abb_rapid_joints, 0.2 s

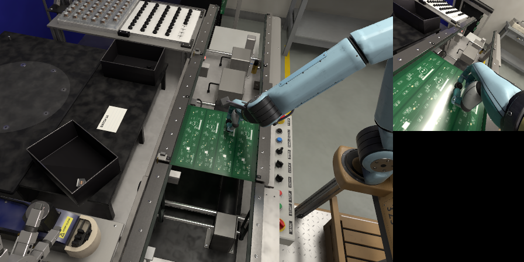R joints 2 13 14 126 119 -49 -36, 726 -87 121, 25 3 -97, 13 -99 0, 8, tips 18 31 106, 18 62 108, 7 45 63, -10 43 56, -22 42 51. Torso joints 522. Camera 765 599 867, 6 -64 -77, -98 -19 8
MoveAbsJ [2.0,13.1,14.4,126.2,119.1,-49.1,-35.6], vmax, fine, tool0;
g_MoveTo 7.7;
Set_thumb [17.8,30.6,106.4];
Set_index [17.8,62.0,108.3];
Set_middle [6.6,44.6,62.8];
Set_ring [-10.0,42.5,56.0];
Set_little [-22.0,41.9,51.0];
Set_torso [521.9];

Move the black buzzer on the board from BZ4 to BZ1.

MoveAbsJ [1.2,8.4,14.7,135.7,117.1,-46.8,-30.0], vmax, fine, tool0;
g_MoveTo 0.0;
Set_thumb [17.9,37.2,103.1];
Set_index [19.8,53.2,104.1];
Set_middle [6.6,44.7,62.7];
Set_ring [-10.5,42.0,56.6];
Set_little [-21.3,41.1,51.5];
